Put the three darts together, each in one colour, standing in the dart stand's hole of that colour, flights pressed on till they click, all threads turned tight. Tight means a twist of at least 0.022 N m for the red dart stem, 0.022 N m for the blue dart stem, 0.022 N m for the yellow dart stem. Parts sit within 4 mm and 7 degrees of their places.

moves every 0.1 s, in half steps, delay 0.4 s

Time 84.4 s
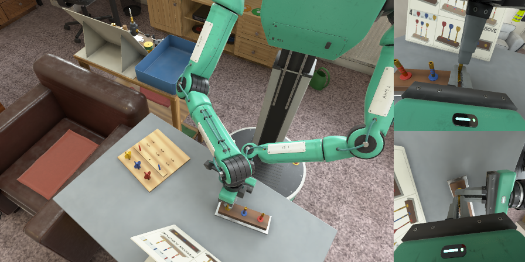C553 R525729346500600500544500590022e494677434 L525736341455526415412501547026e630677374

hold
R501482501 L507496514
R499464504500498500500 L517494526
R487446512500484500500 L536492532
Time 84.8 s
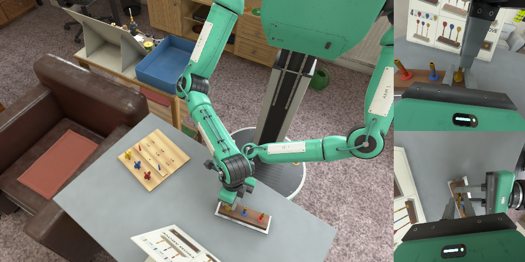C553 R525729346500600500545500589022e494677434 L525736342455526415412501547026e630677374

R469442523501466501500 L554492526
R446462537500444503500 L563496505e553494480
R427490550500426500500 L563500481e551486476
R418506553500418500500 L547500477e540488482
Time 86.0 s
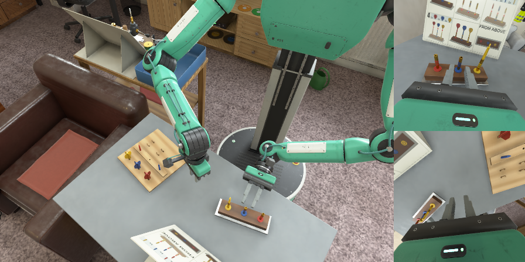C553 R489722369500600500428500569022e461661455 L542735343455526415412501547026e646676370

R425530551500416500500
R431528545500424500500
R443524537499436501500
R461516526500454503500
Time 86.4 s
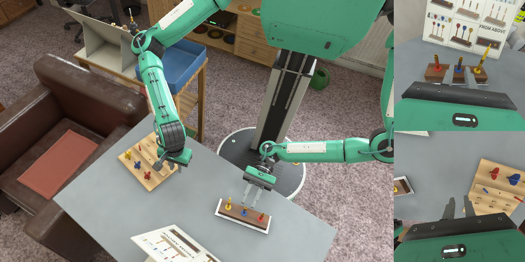C553 R474728378500600500402500520022e452653467 L542735343455526415412501547026e646676370

R477508517500472503500
R491502508500486500500
hold
hold
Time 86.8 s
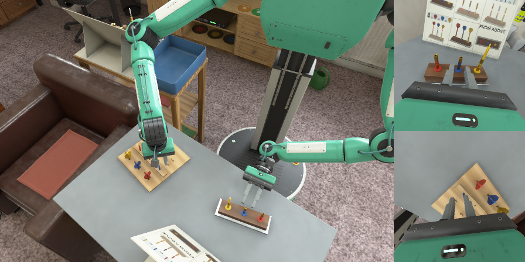C553 R461734387500600500404500473022e448649474 L542735343455526415412501547026e646676370

hold
hold
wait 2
R503496500
R504496498
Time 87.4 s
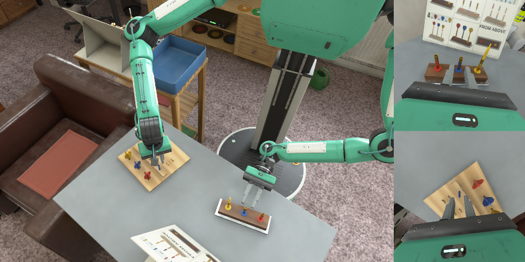C553 R460734388500600500406500467022e447648474 L542735343455526415412501547026e646676370

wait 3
R501514501499500501497
R503528500
R503532500e509512484
R501528499
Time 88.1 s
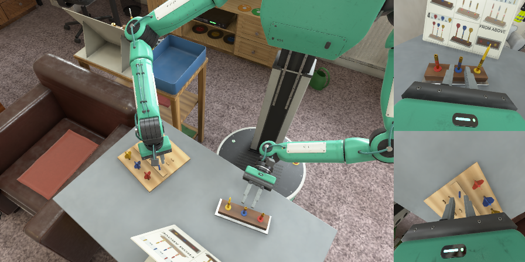C553 R460734387500600500406500467022e448648474 L542735343455526415412501547026e646676370

R503516500
R503504503
hold
hold
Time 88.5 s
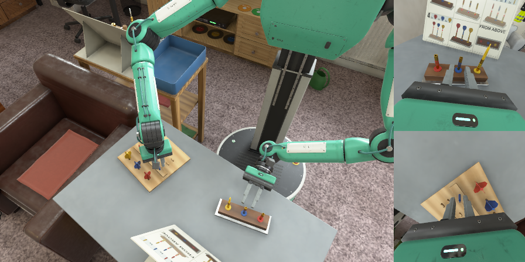C553 R460741387500600500406500467019e449650472 L542735343455526415412501547026e646676370

hold
R501502501
R502508504503500500500
R502508504
R501506501500500500500
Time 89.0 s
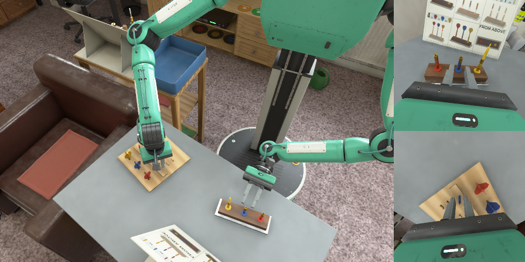C553 R460742387500600500406500467019e449651473 L542735343455526415412501547026e646676370

hold
hold
R504498501500500500481
hold
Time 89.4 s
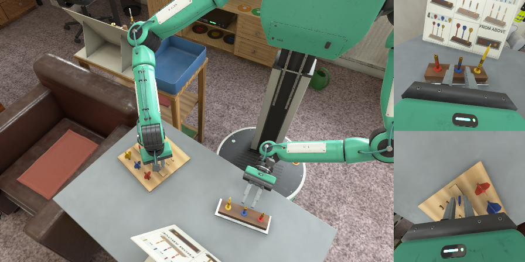C553 R460743387500600501406500467019e450652472 L542735343455526415412501547026e646676370

hold
R501498501
R501496501
R501494501
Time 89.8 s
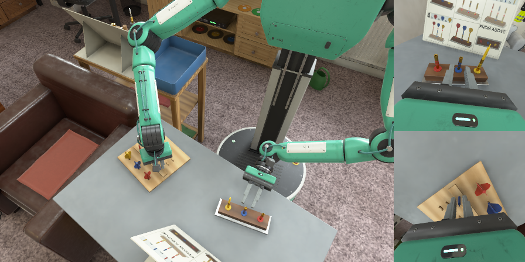C553 R460744387500600500406500467005e450652472 L542735343455526415412501547026e646676370

R501490501
R501486501
R503482500
R503478500
R501478501
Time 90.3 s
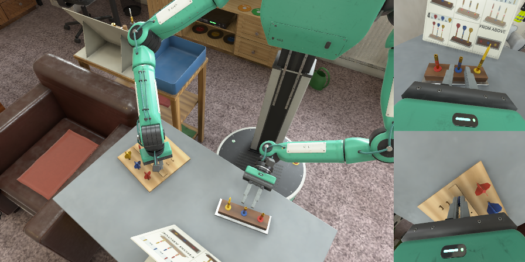C553 R460743387500600501406500467005e450651472 L542735343455526415412501547026e646676370

R501486501
hold
R503496500
hold
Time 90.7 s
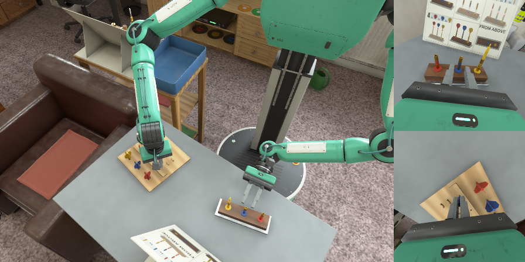C553 R460739387500600500406500467005e449650473 L542735343455526415412501547026e646676370

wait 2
R503480503
R506458500499496501500
R528440487500478500500
R554434473500456500500
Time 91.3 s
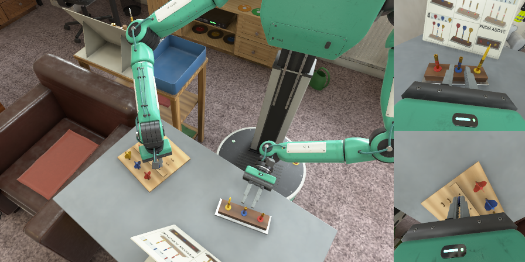C553 R460739387500600501406500467005e449650473 L542735343455526415412501547026e646676370

R578446457501432501500
R595466447501418501500
R603478444500410500500e519504421
R602480446500410500500
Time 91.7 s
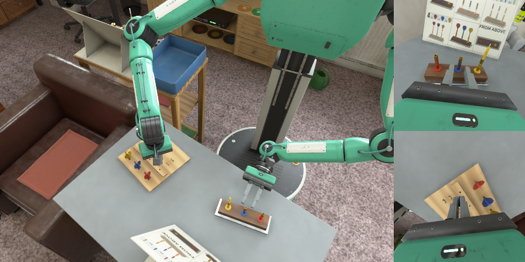C553 R465728384500600500412500452005e447646472 L542735344455526415412501547026e646676370

R602478446499410501500
R602478446499410501500
R602478446500410500500
R603478444500410500500
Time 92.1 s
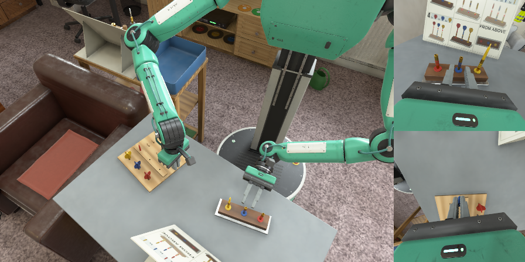C553 R486722372500600501460500408005e451647456 L542735343455526415412501547026e646676370

R603476444500410500500
R597472447499410501500
R586456454497410500500
R577448458499410499500
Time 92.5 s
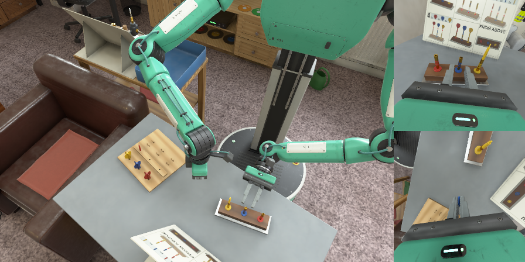C553 R505718362500600500518500402005e459647438 L542735343455526415412501547026e646676370

R571474462500410500500
R569512465499412501500
R555548471499418501500e553502456
R537566479499426499500
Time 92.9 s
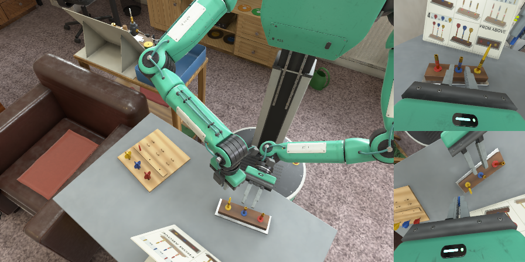C553 R525711350500600500576500435005e469643421 L543735343455526415412500547026e646676370

R519558490499446499500
R510538498497468500500
R504516501497484500500
R501504501
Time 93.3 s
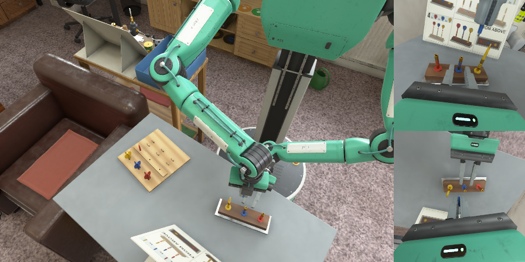C553 R538718342500600501600500500005e480642412 L543735343455526415412500547026e646676370

R500498503500500500500
R500498503
hold
hold
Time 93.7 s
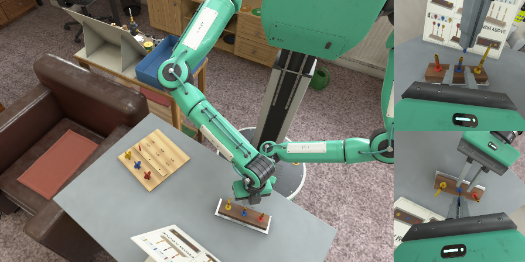C553 R540723342500600499599500516005e482644411 L543735343455526415412500547026e646676370

hold
hold
R500498503
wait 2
R501508499 L495500493
R502516494 L490502484
R504514496 L487502478
R501506499500500500500 L489500477499500501497
R501504501 L489498479
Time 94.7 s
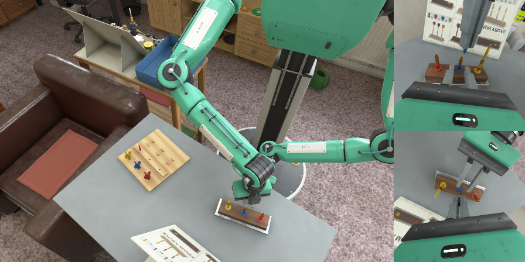C553 R539724342500600500599500515005e482645411 L542735343455526415412500547026e646676370

R500504503 L490498484
R500502503 L494498492
R499502501
R501502501
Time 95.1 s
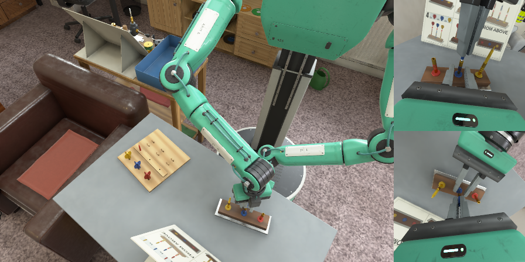C553 R540727341500600500599500515005e484646411 L539736337455525415412500547023e644675369

R500502500
hold
hold
hold
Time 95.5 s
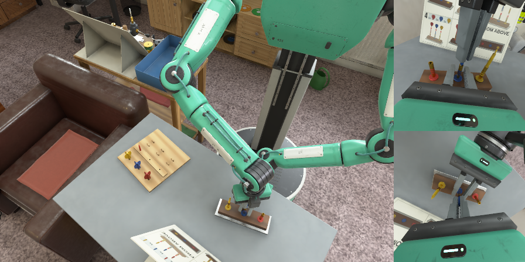C553 R540727341500600500599500515005e484646411 L539736336455525415412500547023e643675369

L501498501500500500477
hold
hold
hold
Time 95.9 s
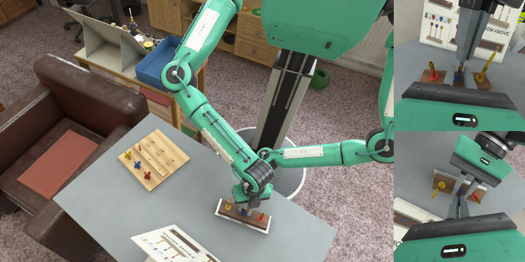C553 R540727341500600500599500515005e484646410 L539736336455525415412500547023e643675369

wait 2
R500502503500546500500
R500502503500590500500
R499502501500608500500
R499502501500610500500e509522508
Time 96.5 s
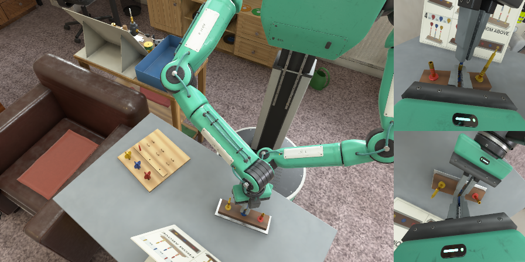C553 R540727341500600500599500515005e484646410 L539736336454525415412500547008e643675369

R499502501500610500500
R497502503500610500500 L501498501500500500500
R497502503501610499500
R497502503501612499500
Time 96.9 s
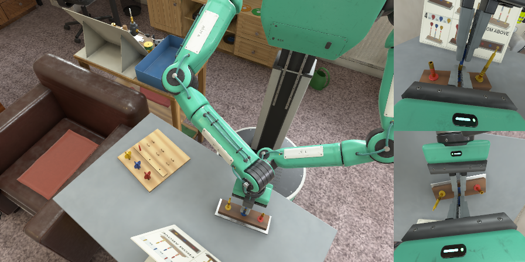C553 R540727341500600500584500445005e485651413 L539736336454526415412500547008e643675369

R497502503501612501500
R497502503501610501500e516524509
R497502503503610500500
R499502504501610499500
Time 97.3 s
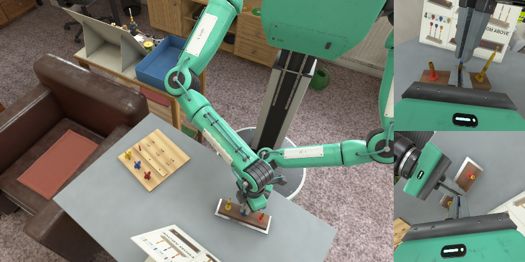C553 R540727340501600499507499400005e487657416 L539736336454526415412500547008e643675369

R499502504500610500500
R498502506503610500500
R497502503503610500500
R497502503503612500500e526524510
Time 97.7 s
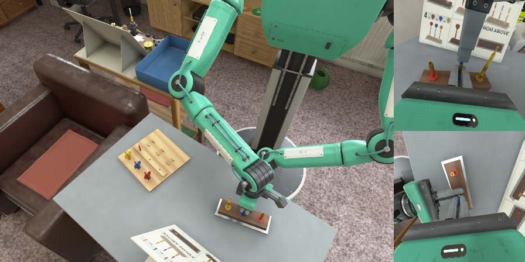C553 R540727340500600499440500420005e490662419 L538736336454526415412500547008e643675369

R499502504501612499500
R499502504501610499500
R499502504501610499500
R499502504501610499500
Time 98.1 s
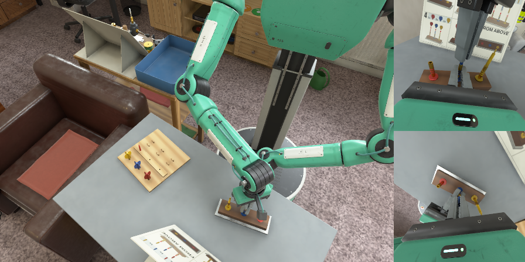C553 R540727340500600500401500489005e495669422 L539736337454526415412500547008e643675369

R499502504503610500500
R499502504503610500500e539522510
R499502504500610500500
R499504504500610500500
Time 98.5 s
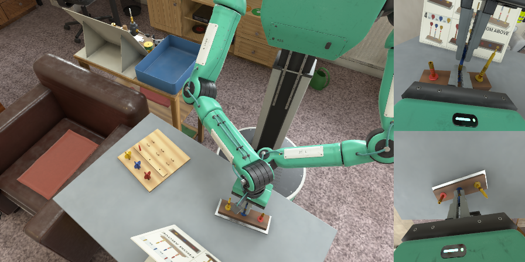C553 R540727340500600499424501565005e502675426 L539736337454526415412500547008e643675369

R499504504501610499500
R497504503501604499511e544516507
R497504503501566501500
R500500503
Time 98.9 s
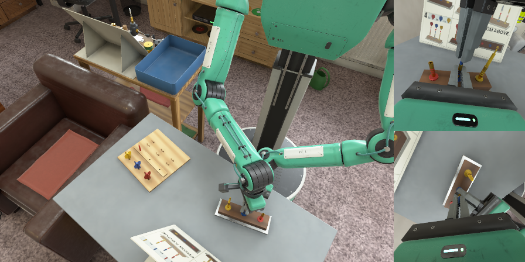C553 R540727340500600500506500600005e511680429 L539736336454526415412500547008e643675369

hold
R500498503499492499500
R501498501500454500500
R501498501499412501500
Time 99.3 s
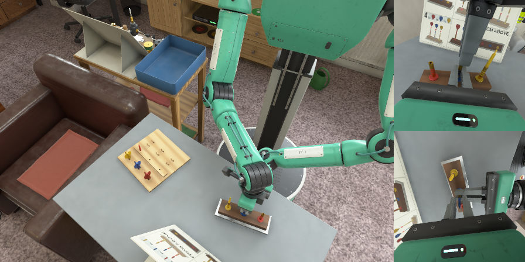C553 R540728341500600500544500590016e518683430 L539736336454526415412500547008e643675369

R500496500500392500500
R500498503500388500500e449472482
R501498501500388500500
R500498503500390500500
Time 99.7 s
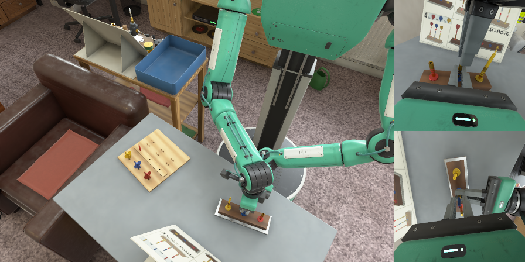C553 R540728341499600500512500599016e514681429 L539736336454526415412500547008e643675369

R500496503500390500500
R500496503500390500500
R501498501500388500500e465466479
R501498501500390500500
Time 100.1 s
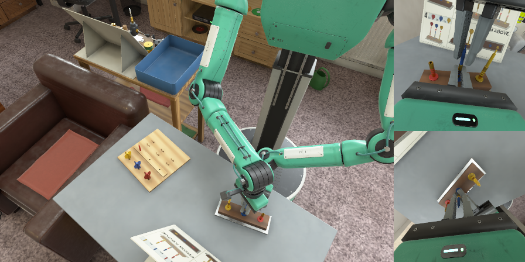C553 R540728341500600500434500575016e504676426 L539736336454526415412500547008e643675369

R501498501499390501500
R501498501499388501500
R500498503500388500500
R501496501500388500500
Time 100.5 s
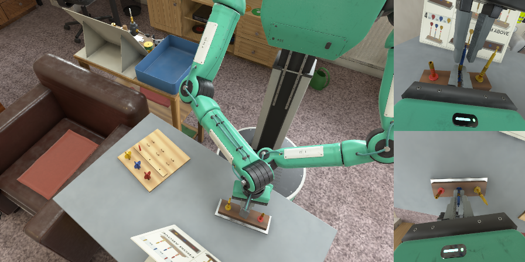C553 R540728341500600500400500491016e496669423 L539736336454526415412500547008e643675369

R501498501500390500500
R500498503499390501500e483466480
R500498503499388501500
R501496501499388501500
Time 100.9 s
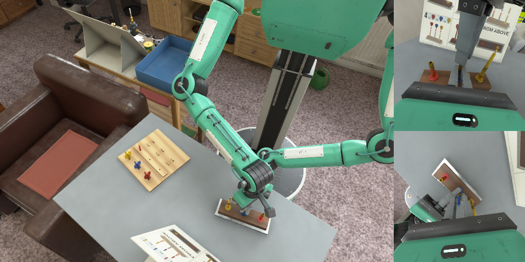C553 R540728341500600500440500420016e491663419 L539736336454526415412500547008e643675369

R501498501500390500500
R501498501501390501500
R501498501499388501500
R501496501499388501500
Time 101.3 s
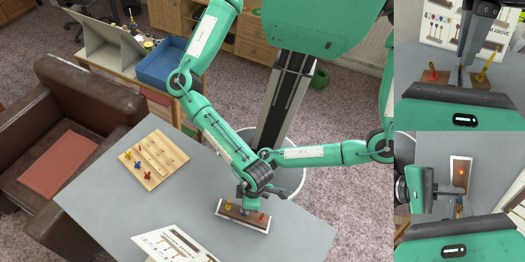C553 R540728341500600500509500400016e487657416 L539736336454526415412500547008e643675369

R500496503500388500500
R500498503500388500500e496472483
R501498501500390500500
R501498501499396501484
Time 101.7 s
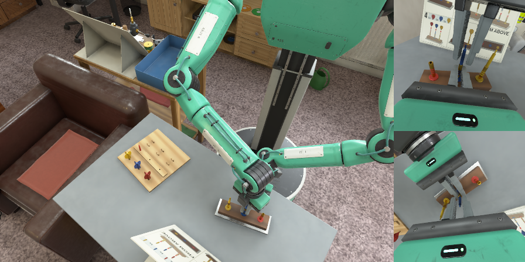C553 R540728341499600500586500449016e486651413 L539736336454526415412500547008e643675369

R501498501500434500500
R500498503500478500500
hold
R500498503
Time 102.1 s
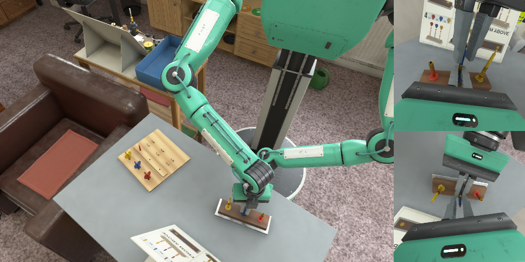C553 R540728341500600500598500517006e484646410 L539736336454526415412500547008e643675369

hold
hold
R500498503500546500500
R500498503500592500500
R500498503501610499500e506520508
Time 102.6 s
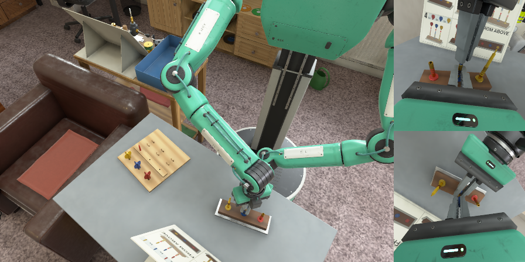C553 R540728341500600500596500527005e484645410 L539736336454526415412500547008e643675369

R499498501501610499500
R499498501500610500500
R499498501500612500500
R500498503500612500500 L503498500
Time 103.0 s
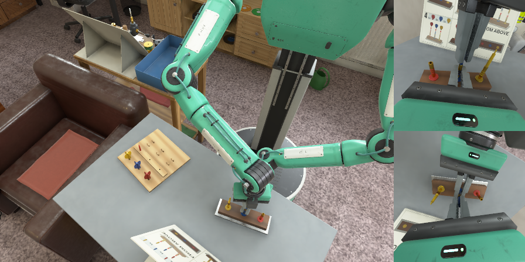C553 R540728341500600500593500463005e485649412 L539736336454526415412500547008e643675369

R499500504501612501500
R499500504503612500500
R497500503501612499500e513522509
R497500503500610500500
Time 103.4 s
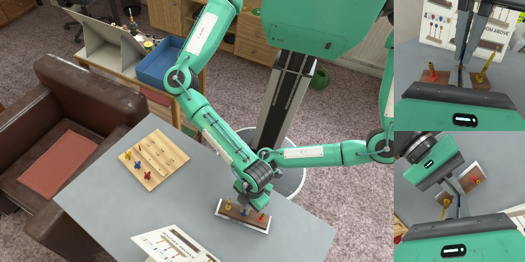C553 R540728340500600499545499410006e486654415 L538736336454526415412500547008e643675369

R497498503501610501500
R499500504503612500500
R499500504501612499500
R499500504501612499500
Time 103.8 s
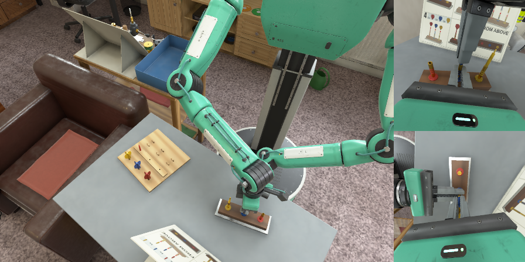C553 R540728340500600499454499411006e489660418 L538736337454526415412500548008e643675369

R499500504503610500500
R499500504503610500500e526524510
R499500504501612501500
R499500504501612501500
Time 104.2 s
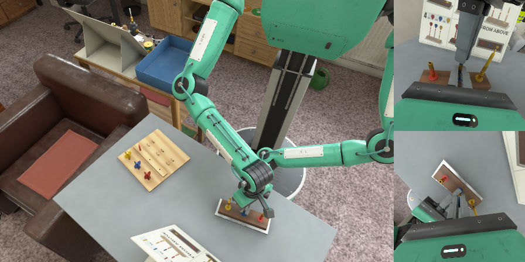C553 R540728340500600499403500475006e493667421 L538736337454526415412500548008e643675369

R500500506501610499500
R499500504501610499500
R499500504501612499500e539524510
R500500503500612500500
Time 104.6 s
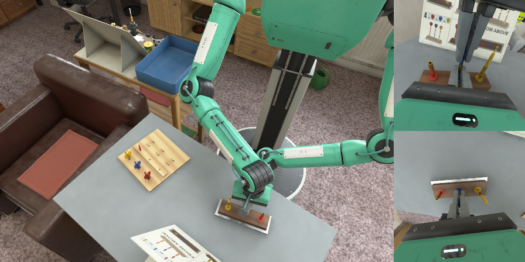C553 R540728340500600500411500546006e500673424 L538736337454526415412500547008e643675369

R500500503501610501500
R499500504503610500500
R499500504500604500510e543518509
R499500504500566500500
